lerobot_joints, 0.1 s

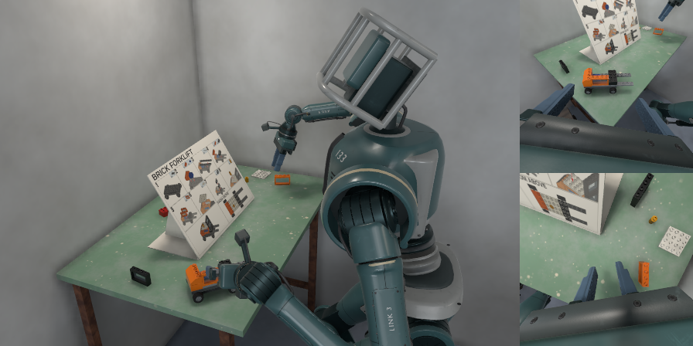R joints 86 93 -95 101 -85 63 -20, 412 -484 127, 29 14 -95, 45 -89 0, 34. L joints -22 34 24 142 -98 71 -48, 336 206 172, 51 -70 -49, -85 -48 -20, 110. Torso joints 317. Base. Camera 40 964 802, 26 -87 -43, -96 -28 -3
{"right_j1.pos": 86.0, "right_j2.pos": 92.7, "right_j3.pos": -94.9, "right_j4.pos": 101.3, "right_j5.pos": -85.3, "right_j6.pos": 63.3, "right_j7.pos": -20.0, "right_grip.pos": 31, "left_j1.pos": -22.2, "left_j2.pos": 33.6, "left_j3.pos": 23.9, "left_j4.pos": 141.6, "left_j5.pos": -98.3, "left_j6.pos": 71.1, "left_j7.pos": -47.7, "left_grip.pos": 100, "t1.pos": 317.3, "forward.pos": 0.0, "left.pos": 0.0, "turn_left.pos": 0.0}

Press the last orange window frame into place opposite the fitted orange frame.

{"right_j1.pos": 84.0, "right_j2.pos": 93.9, "right_j3.pos": -94.9, "right_j4.pos": 93.5, "right_j5.pos": -83.0, "right_j6.pos": 60.4, "right_j7.pos": -22.8, "right_grip.pos": 31, "left_j1.pos": -22.2, "left_j2.pos": 33.6, "left_j3.pos": 23.9, "left_j4.pos": 141.6, "left_j5.pos": -98.3, "left_j6.pos": 71.1, "left_j7.pos": -47.7, "left_grip.pos": 100, "t1.pos": 317.3, "forward.pos": 0.1, "left.pos": -0.2, "turn_left.pos": 0.0}
